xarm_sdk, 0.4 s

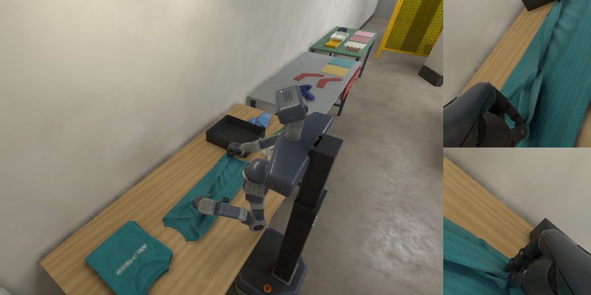R 492 -218 837, 35 -1 -94, 94 0 35, 0, tips 14 42 125, 25 51 126, 6 53 126, -10 43 56, -22 42 51. L 338 274 881, 7 -3 -100, -83 55 -8, 0, tips 16 -39 123, 17 -53 124, 7 -45 62, -10 -43 56, -22 -42 51. Base. Camera -198 873 1987, 44 -63 -64, -82 -57 0
right.set_servo_cartesian([491.9, -218.3, 836.7, 159.4, 0.3, 90.1])
right.set_gripper_position(0)
right.move_thumb(14.0, 41.6, 124.5)
right.move_index(25.0, 50.9, 125.9)
right.move_middle(6.1, 53.4, 126.4)
right.move_ring(-10.4, 42.8, 55.9)
right.move_little(-21.9, 41.8, 50.6)
left.set_servo_cartesian([338.4, 273.8, 881.1, -175.7, 0.5, -123.3])
left.set_gripper_position(0)
left.move_thumb(16.0, -39.3, 123.1)
left.move_index(16.7, -52.9, 124.0)
left.move_middle(6.7, -44.6, 62.5)
left.move_ring(-10.2, -42.9, 56.1)
left.move_little(-22.0, -41.8, 50.9)
base.move(0.0, 0.0, 0.0)

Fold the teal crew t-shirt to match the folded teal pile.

right.set_servo_cartesian([491.6, -218.3, 836.7, 159.4, 0.3, 90.1])
right.move_thumb(20.5, 81.4, 101.1)
right.move_index(17.8, 29.7, 115.5)
right.move_middle(4.1, 32.1, 113.4)
right.move_ring(-10.7, 43.1, 55.8)
right.move_little(-21.5, 41.8, 50.5)
left.set_servo_cartesian([338.5, 274.0, 882.0, -175.9, 0.6, -123.3])
left.move_thumb(20.3, -74.4, 103.7)
left.move_index(23.7, -21.1, 103.5)
left.move_middle(6.7, -44.7, 63.0)
left.move_ring(-10.3, -43.2, 56.0)
left.move_little(-21.6, -41.8, 50.8)
base.move(0.0, 0.1, 0.0)
